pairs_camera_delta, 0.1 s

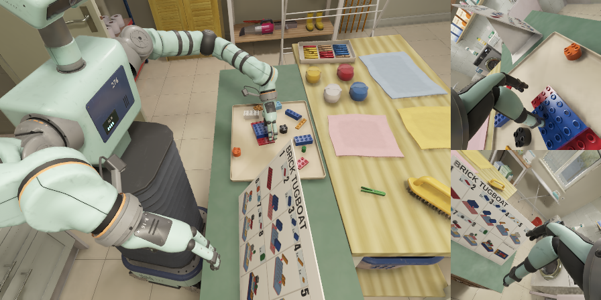R -64 159 402, 10 66 74, 97 9 -22, 81, tips 13 -10 103, 18 89 104, 3 90 105. L 165 -73 986, 11 66 74, -19 -72 67, 69, tips 13 0 105, 20 -81 107, 6 -82 105. Base. Camera 748, -11 -67 -74

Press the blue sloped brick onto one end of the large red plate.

R: position x=-3 y=+2 z=-1 rotation rx=+0.1 ry=+0.0 rz=+0.0 | L: position x=-2 y=+0 z=-3 rotation rx=-0.4 ry=+0.2 rz=+0.0 grip=+4 thumb thumb_x=-1 thumb_y=+3 thumb_z=-1 index index_x=+0 index_y=-3 index_z=-1 middle middle_x=+0 middle_y=+0 middle_z=+0 | base forward=+0 left=+0 turn_left=+0.0
